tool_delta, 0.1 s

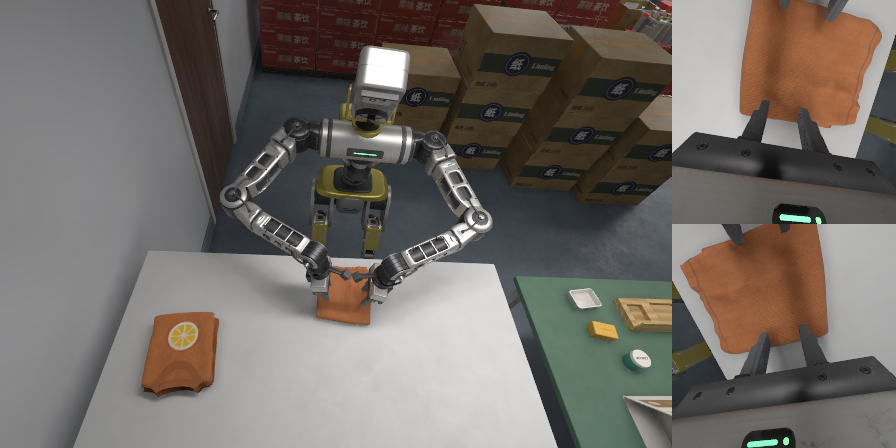R 70 1012 524, 24 97 -1, -10 2 -100, 40. L 195 1013 510, -24 97 4, 11 -2 99, 40. Base. Camera 1892, 8 78 62, 100 -10 0

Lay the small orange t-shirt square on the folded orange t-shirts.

R495538510505498502503 L495462509495498498503 B500500500
